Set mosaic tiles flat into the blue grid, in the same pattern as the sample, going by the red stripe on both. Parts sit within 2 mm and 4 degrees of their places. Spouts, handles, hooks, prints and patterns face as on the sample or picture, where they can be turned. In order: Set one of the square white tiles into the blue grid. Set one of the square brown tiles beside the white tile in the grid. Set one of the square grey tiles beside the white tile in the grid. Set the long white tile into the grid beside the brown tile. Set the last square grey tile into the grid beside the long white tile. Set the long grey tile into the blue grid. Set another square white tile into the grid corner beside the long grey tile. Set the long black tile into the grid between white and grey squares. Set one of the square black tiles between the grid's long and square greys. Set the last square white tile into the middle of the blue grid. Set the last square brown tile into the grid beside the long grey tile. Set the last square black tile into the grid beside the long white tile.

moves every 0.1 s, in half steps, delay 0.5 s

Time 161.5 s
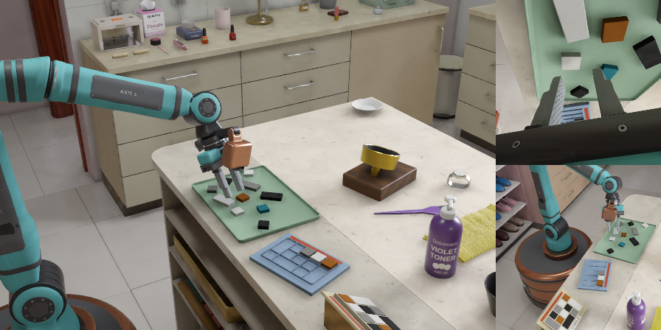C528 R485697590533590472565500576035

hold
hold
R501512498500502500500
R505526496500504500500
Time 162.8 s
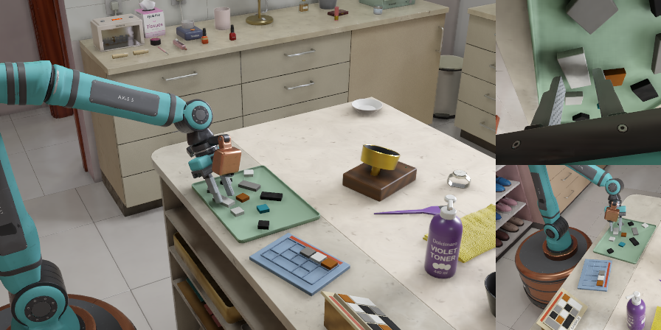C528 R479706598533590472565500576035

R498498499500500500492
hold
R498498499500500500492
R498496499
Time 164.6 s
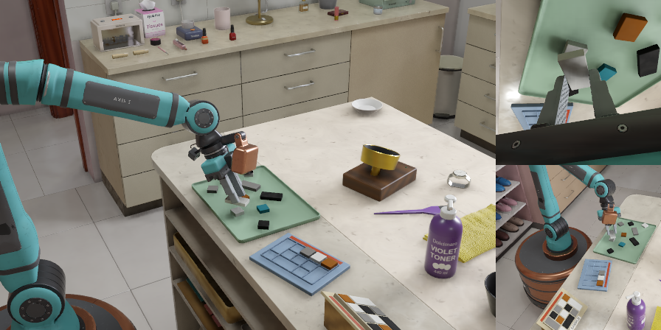C528 R490697582539591484538500593026

R565496399498448499500
R565496399499448497500
R563498398499448497500
R562500400501448498500
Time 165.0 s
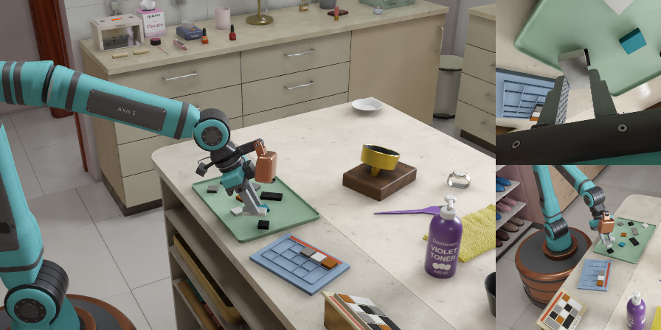C528 R501696566542591497510499600026

R562502400500448500500
R563504402500448500500
R559508405498450499500
R554510413499454497500
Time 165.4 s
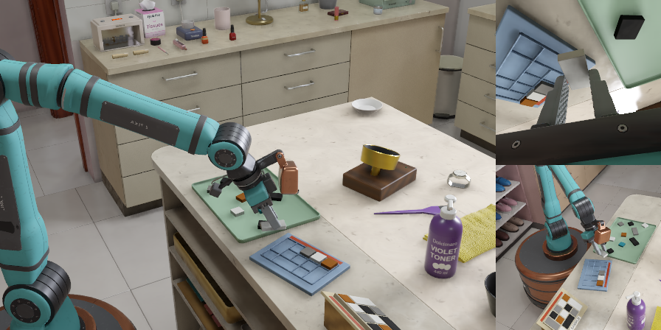C528 R512695550542591509481500598026

R545512425499460497500
R538512437501468498500
R527516453500474500500
R519516467500480500500
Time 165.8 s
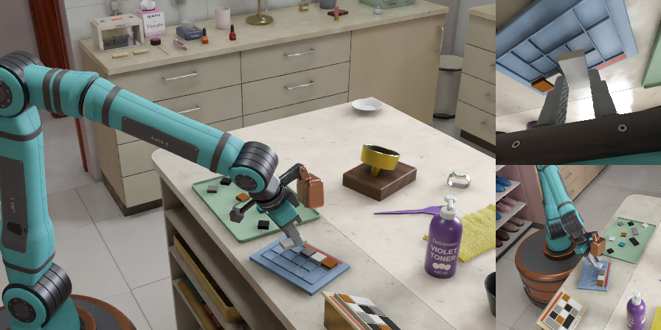C528 R524696532536591522450499587026

R508512482
hold
hold
hold
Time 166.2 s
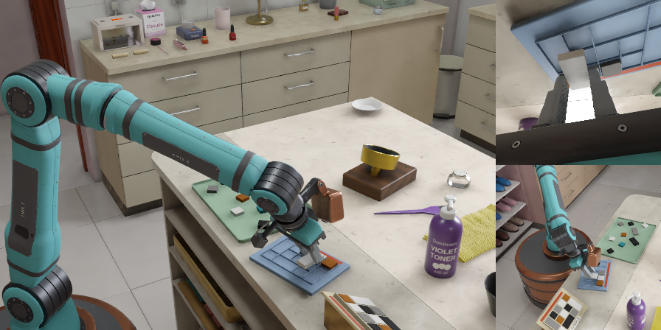C528 R530699522533590528435500576026

hold
R497506501
R497514501
R497520501
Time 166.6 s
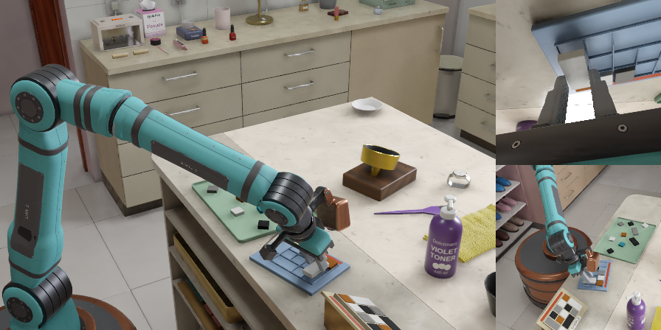C528 R532701518531590530430500571026

R497520501
hold
hold
hold
hold
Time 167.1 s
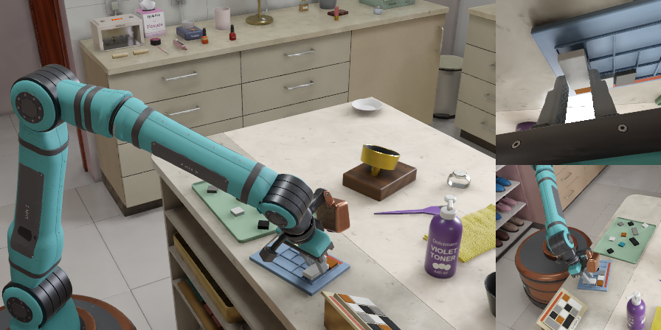C528 R532703518531590530430500571026

R498500499500500500510
R498500499500500500509
hold
hold
R496490502
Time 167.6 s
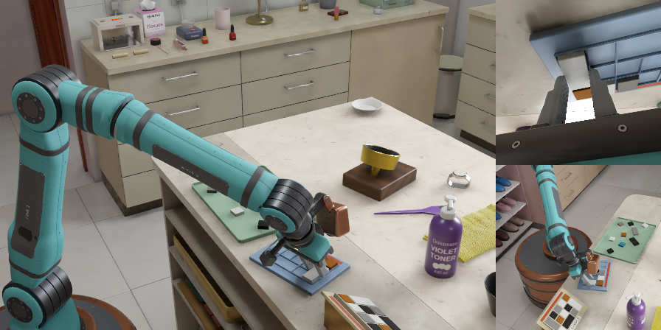C528 R532705518530590530430500571026

R496478502
R490468513500504500500
R480462530500510500500
R466462552500516500500
R451466573500522500500
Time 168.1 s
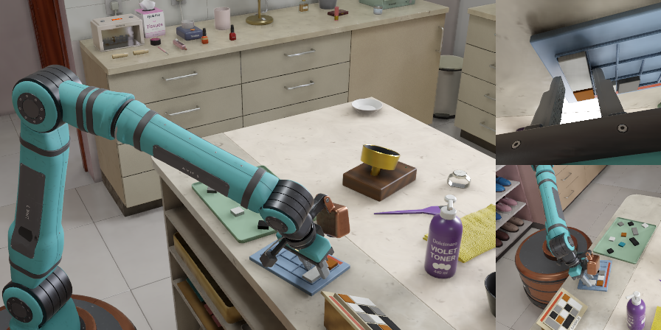C528 R532705518530590530430500571035

R439472590500526500500
R431478604500528500500
R426480612500530500500
R424484618500532500500
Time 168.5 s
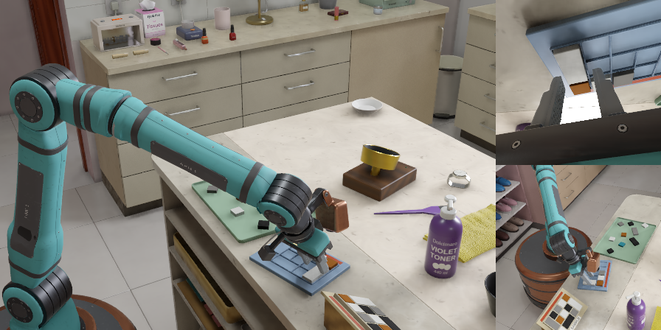C528 R531702520531590530431499573035

R421488618500532500500
R421490618500532500500
R421492618500532500500
R421494618500532500500
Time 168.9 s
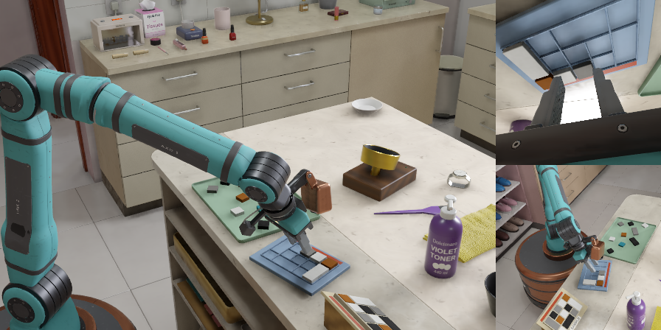C528 R523697533534590525442499581035

R421496618500532500500
R421498618501532498500
R421500618501532498500
R421502618501532498500
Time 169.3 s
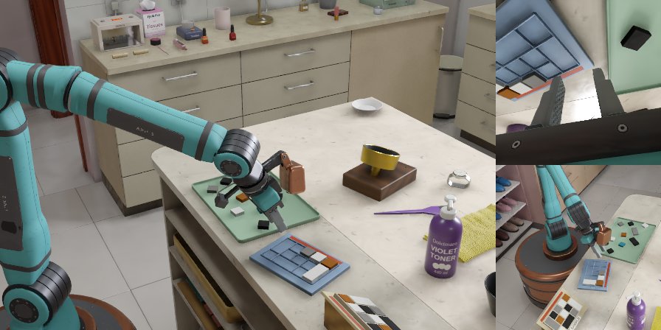C528 R511695552538591518457500591035

R421504618502532501500
R421504618502534501500
R424506613502532501500
R427510608500530500500
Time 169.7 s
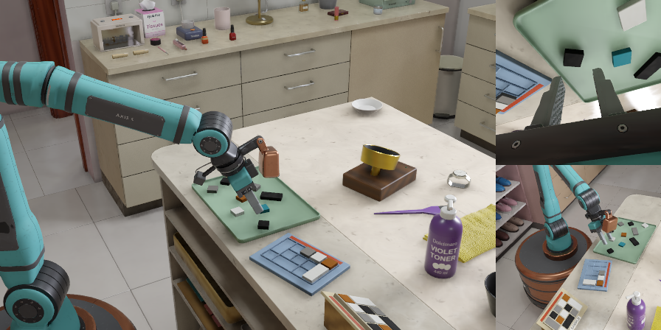C528 R499695572541591510475500597035

R435512597502526501500
R445514584502524501500
R456516565502520501500
R466518547502514501500
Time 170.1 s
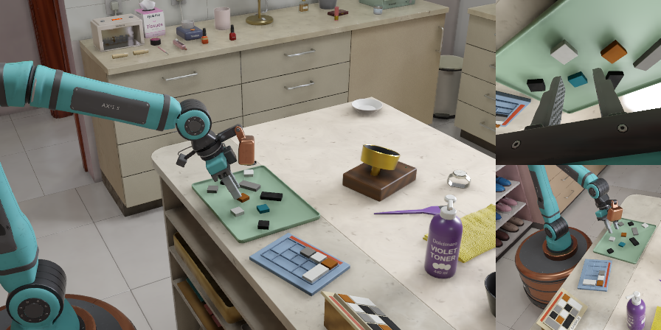C528 R486696591542591503493500600035

R478516531500510500500
hold
hold
hold
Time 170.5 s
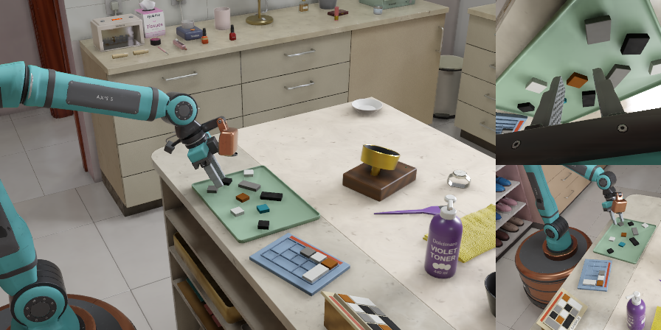C528 R475698607542591496509500600035

hold
hold
hold
hold
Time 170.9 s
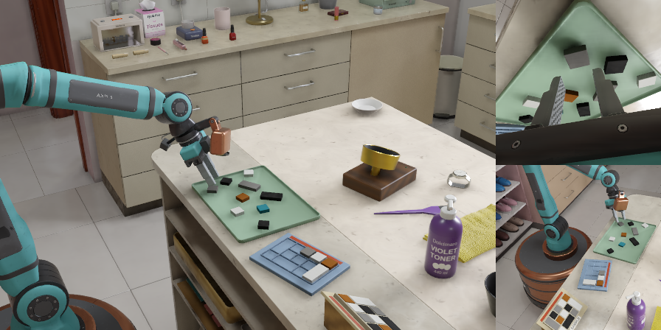C528 R471701614542591493516500599035

R499498497
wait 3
R500512500500496500500
R499526502502492501500
R499532502
R499526502
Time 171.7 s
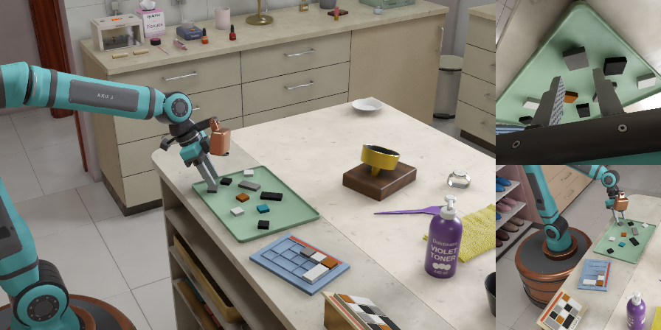C528 R471701614542591493516500599035

hold
hold
hold
hold
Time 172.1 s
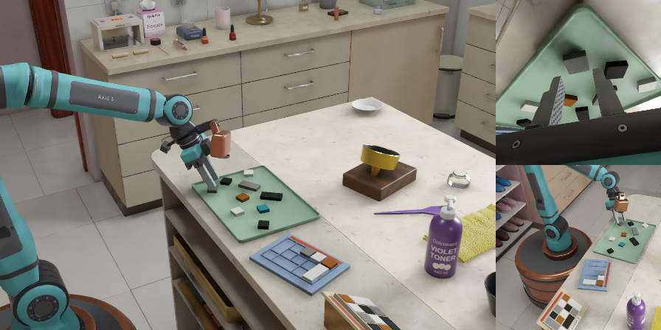C528 R471704614542591495513500599035

R498498499500500500492
hold
R498498499500500500492
hold
R498498499500500500492
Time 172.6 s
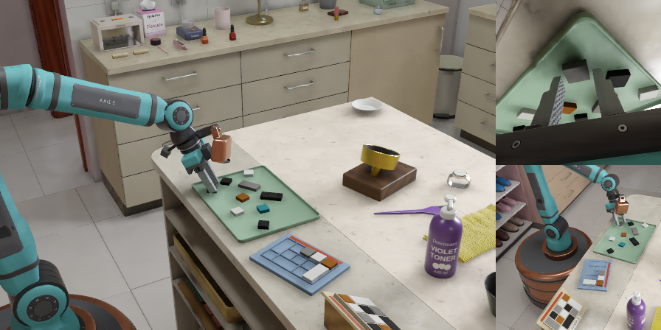C528 R471706614541591495512500599035

hold
R499492497
R499480497
R506468485501504498500
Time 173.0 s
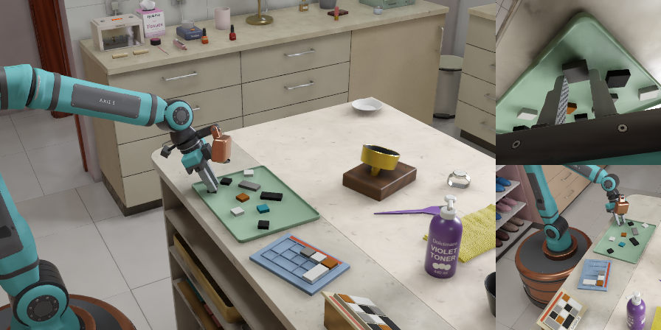C528 R471706614541591495512500599026

R517462466501508498500
R531462442498514499500
R544466419498518499500
R555470400498520499500
R561476385500524500500
R567480375500526500500
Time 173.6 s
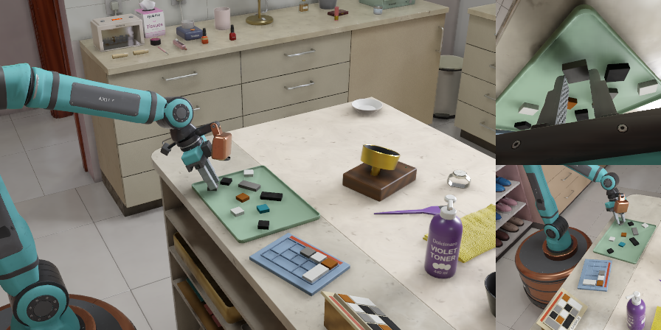C528 R472703613542591495513500599026

R571484368498526499500
R572486366498526499500
R570488365498526499500
R570492365498528499500
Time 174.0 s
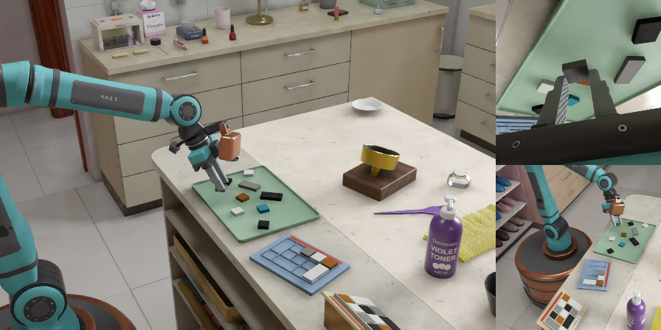C528 R480698598541591490524499597026

R572494366498528499500
R572496366498526499500
R572498366498526499500
R570500365498526499500
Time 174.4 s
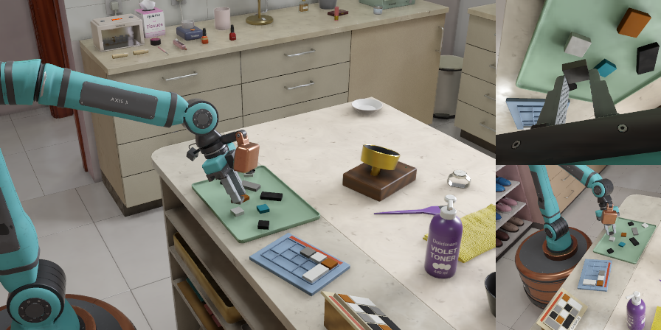C528 R491696580539591486536499593026

R570504365498528499500
R570506370498526499500
R565508378498524499500
R558510390498522499500
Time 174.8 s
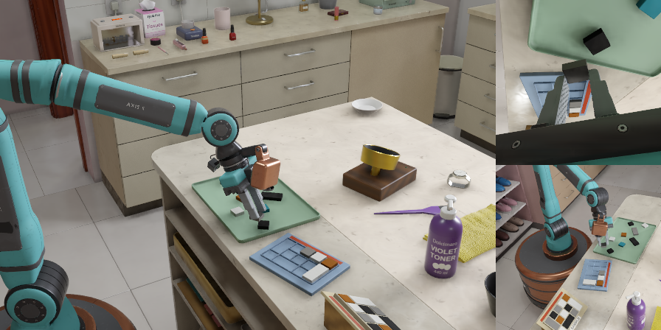C528 R503695558536591480550499587026

R549512406498520499500
R538516425498516499500
R526518446498512499500
R517516466498508499500
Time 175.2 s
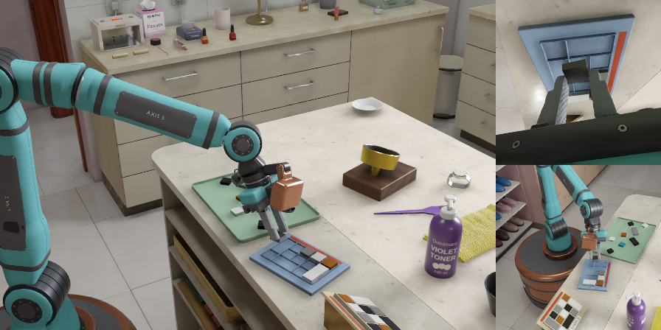C528 R514696537533591475562499579026

R508508482
hold
hold
hold
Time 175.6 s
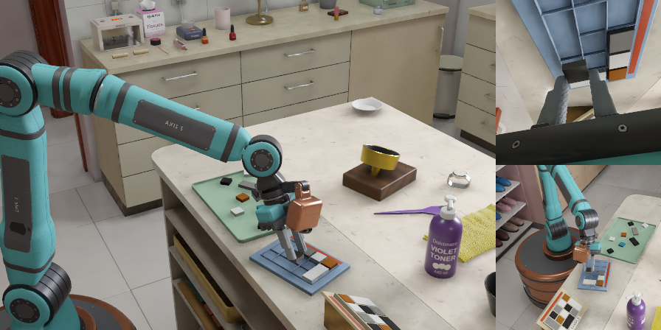C528 R522699522530591471570499572026

R497498501
hold
hold
hold
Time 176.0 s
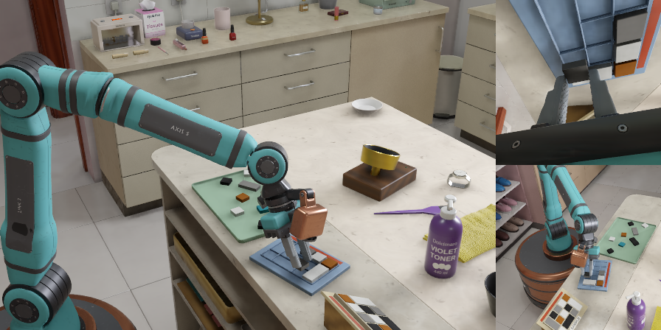C528 R524701519530591470571500570026

R496498502
hold
hold
R497496501
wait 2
R498506499
R498516499
R498522499
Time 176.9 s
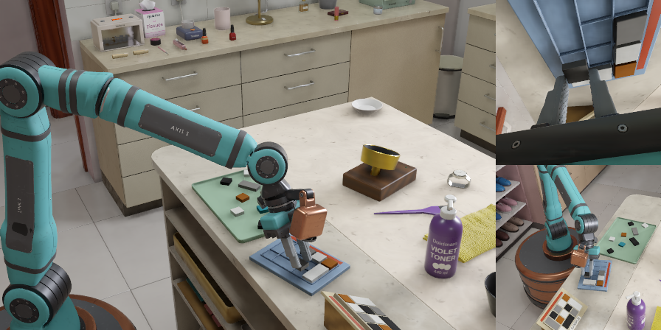C528 R524701519530591470571500570026

R498520499
hold
R498504499500500500500
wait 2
R497498501500500500510
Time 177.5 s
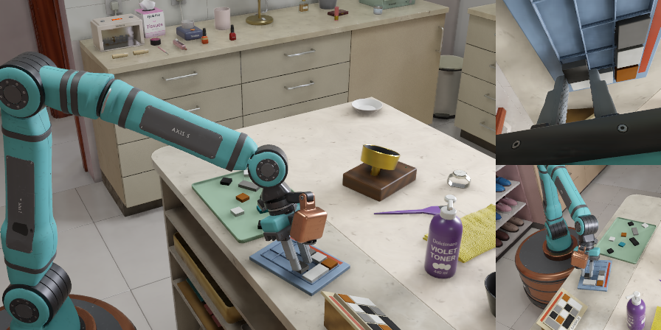C528 R524704519530591470571500570026

R497498501500500500509
hold
hold
R497490501
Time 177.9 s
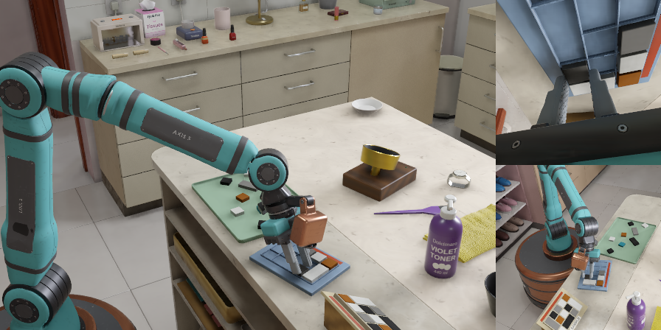C528 R524705519530591470571500570026

R496480502
R494470515500498500500
R488466537
R480466563500496500500
R474470586500494500500
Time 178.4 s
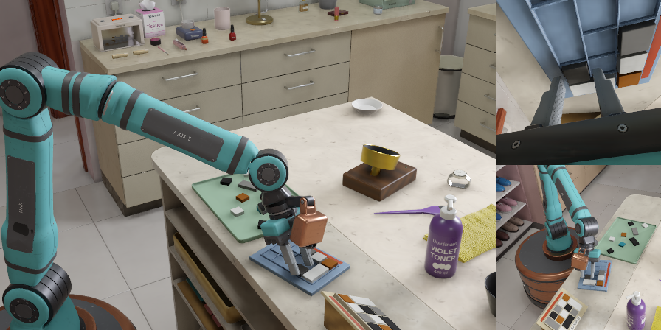C528 R524705519530591470571500570035

R467474606500492500500
R463478622500490500500
R459482631500490500500
R458484637501490498500
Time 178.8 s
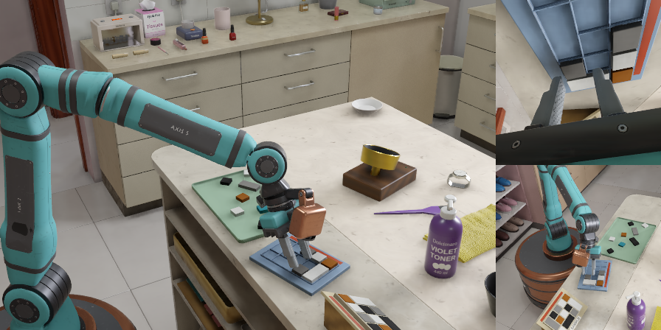C528 R523701523530591470571500571035

R458486637500490500500
R457488639500490500500
R459490640502490501500
R459490640503490499500
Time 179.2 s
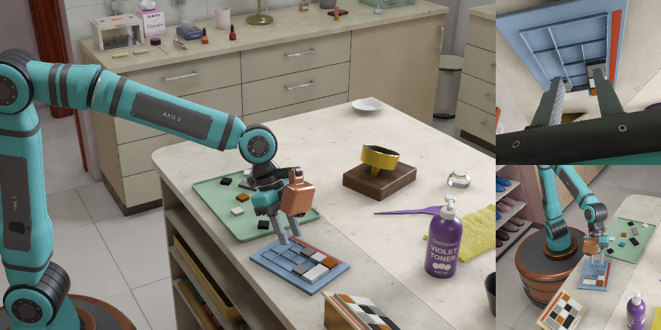C528 R519697540531591471568500574035

R457492639503490499500
R457496639500490500500
R456498641500490500500
R458502642502490501500
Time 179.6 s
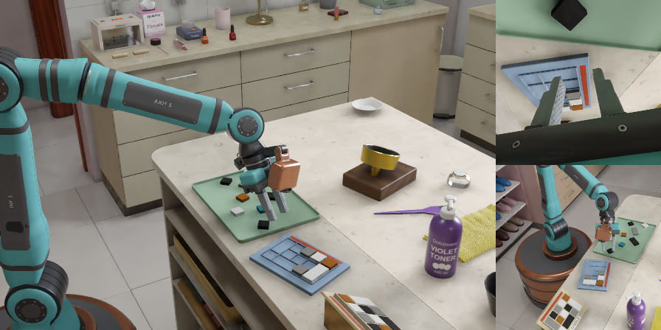C528 R511695565533590472563501578035

R458506637503490499500
R460512629502490501500
R465522614502490501500
R472534593502492501500
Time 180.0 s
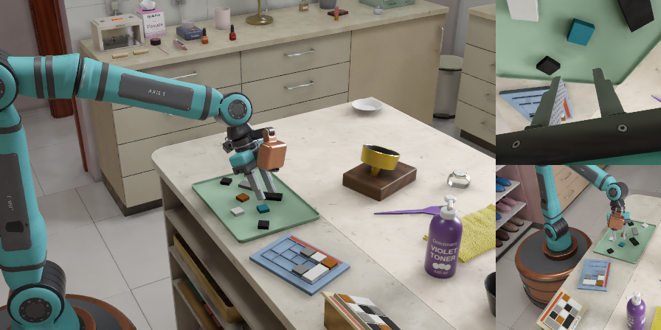C528 R506694584534590474559501581035

R481544565
R488546537500496500500
R493540517
R496528507
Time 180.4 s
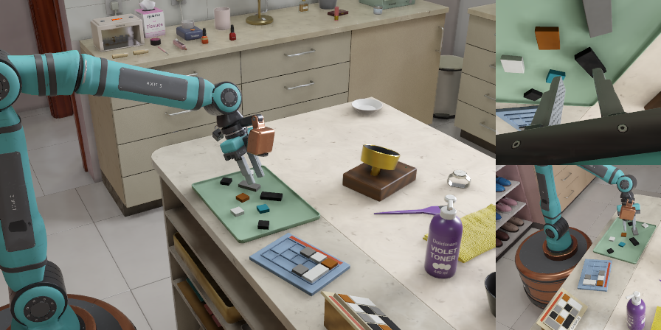C528 R499696608536590476554501584035

R497518501
hold
R498504499
hold
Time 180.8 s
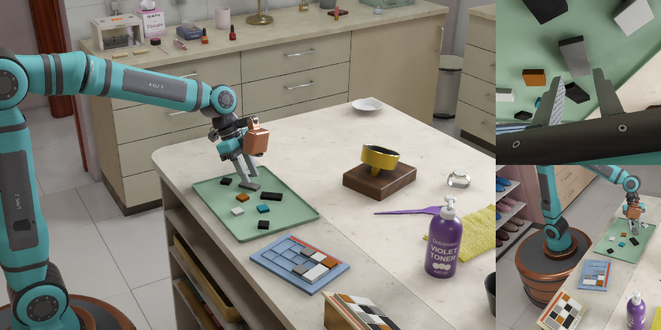C528 R496704617537590477552501585035

hold
hold
hold
hold
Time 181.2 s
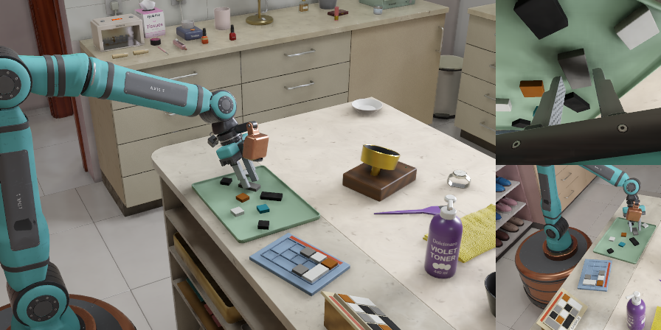C528 R496706617537590477552501586035

R498496499
hold
R499496497
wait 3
R497498501500500500492
hold
R497498501500500500492
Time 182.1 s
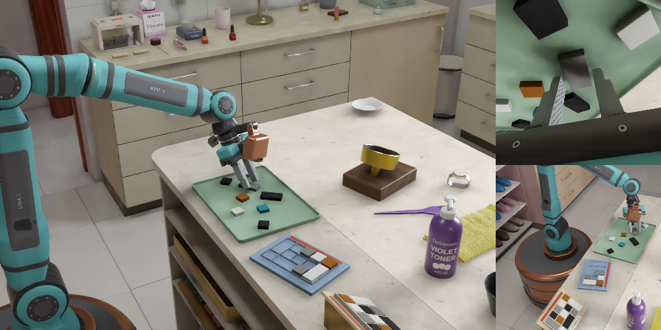C528 R496706617537590477552501586035

hold
R498496499501500498492
R498486499501498498500
R500476496500496500500
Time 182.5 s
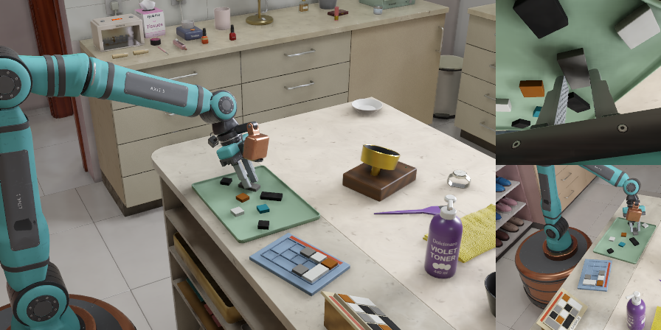C528 R497706617537590477552501586027

R503466486500488500500
R507462472500480500500
R512462451500470500500
R518466437500464500500
R522472421501458498500
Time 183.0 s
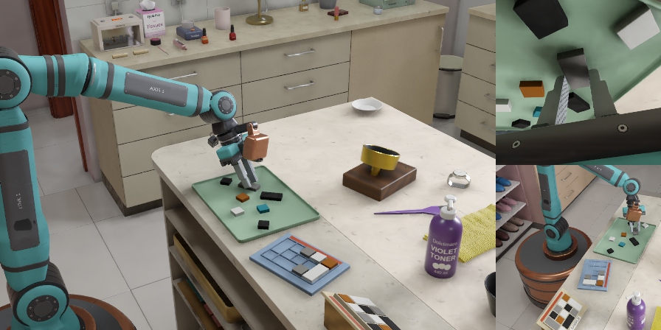C528 R496706617537590478552500586026

R525474408501454498500
R526480402501452498500
R527482400498450499500
R527486400498450499500
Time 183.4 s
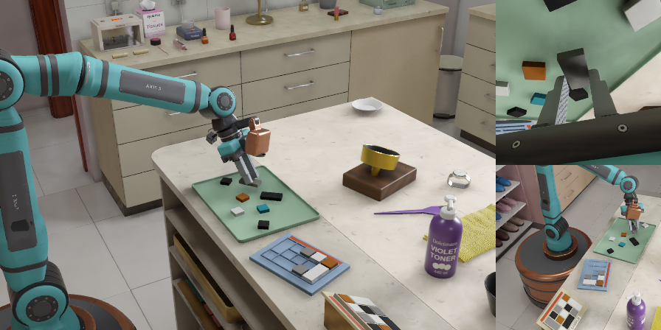C528 R498701613538590481543500590026

R527488400498448499500
R525492399499448497500
R525494399501448498500
R525496399501448498500
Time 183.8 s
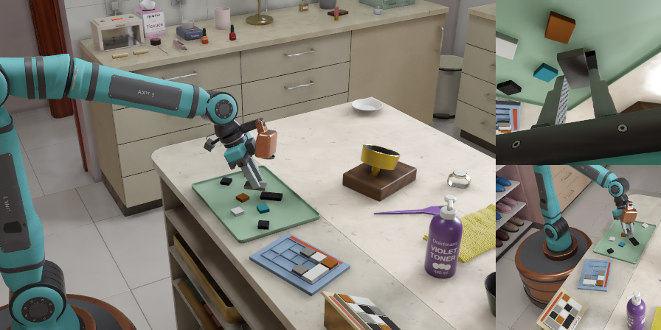C528 R502697599542591492520500598026

R525498399498450499500
R525500399498450499500
R525504399498450499500
R522508405500452500500
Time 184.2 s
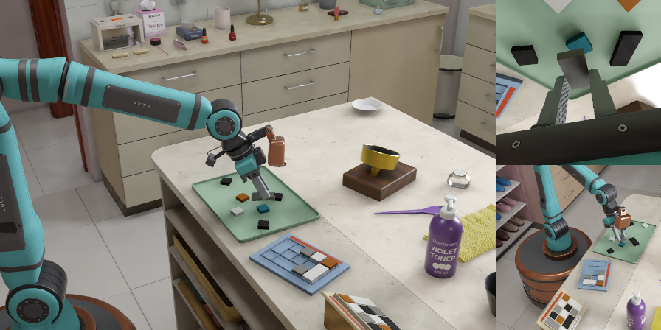C528 R507695583542590504491500600026

R520510412500454500500
R518512425500460500500
R513514436498466499500
R510516455498474499500
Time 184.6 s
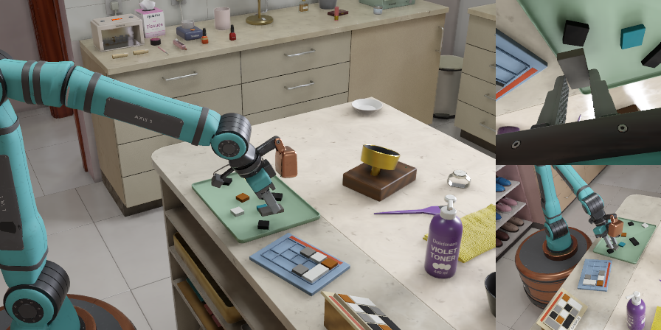C528 R511695567540590516464500593026

R503516470500480500500
R503512483500488500500
hold
hold
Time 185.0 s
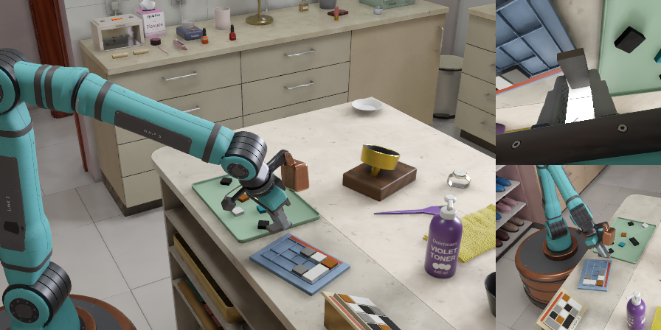C528 R515698551534590527439499579026

hold
hold
R497506501
R497516501
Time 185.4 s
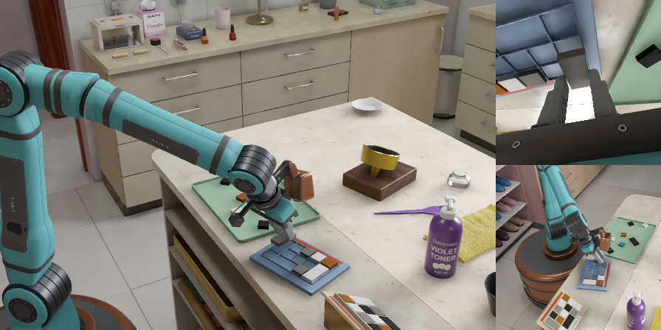C528 R517701546531590530431500572026

R497522501
R497520501
R496514500
hold
hold
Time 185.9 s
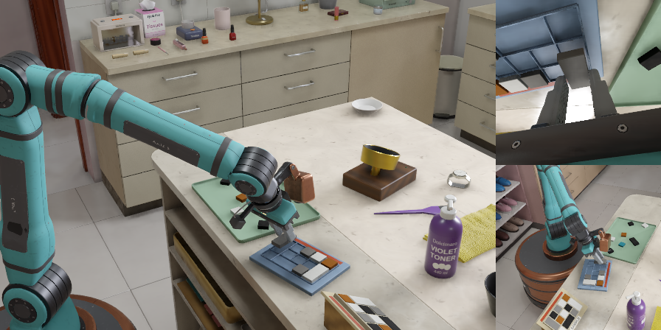C528 R517701546531590530430500572026

hold
R497500501500498500510
R497500501500498500509
hold
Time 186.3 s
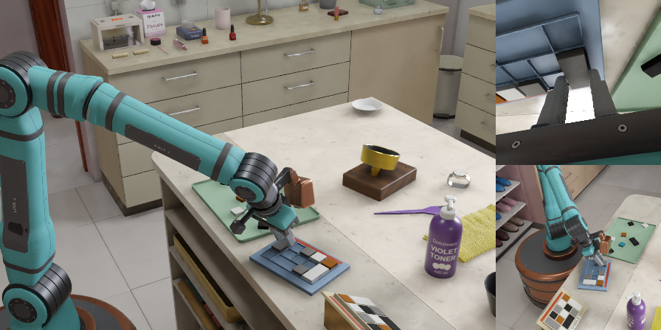C528 R517705546531590530430500572026

hold
R497494501
R497484501
R495474504500502500500
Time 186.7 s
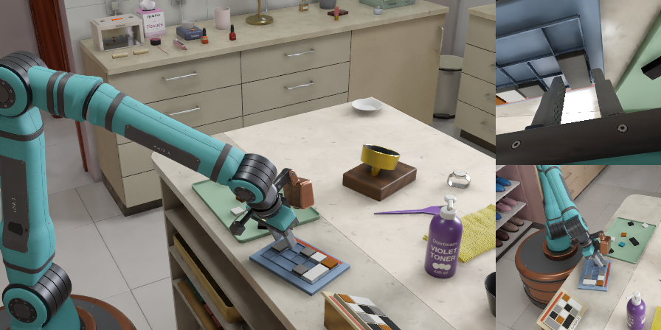C528 R516705546531590530430500571035

R486464517500504500500
R474460533500506500500
R459460555500510500500
R445464572500512500500
R435470590500514500500
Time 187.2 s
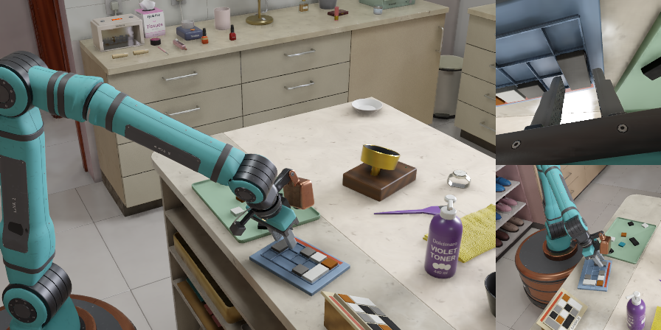C528 R516704546530590530430500571035

R427474599500514500500
R422482605500516500500
R421488607500516500500
R423498603500514500500
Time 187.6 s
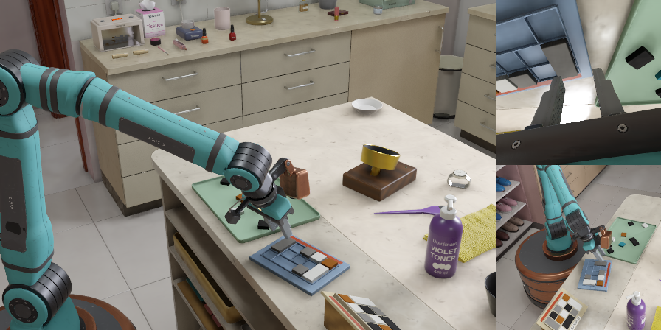C528 R513699551531591529432500573035

R429510595500514500500
R443530576502512501500
R459544555502510501500
R475548532
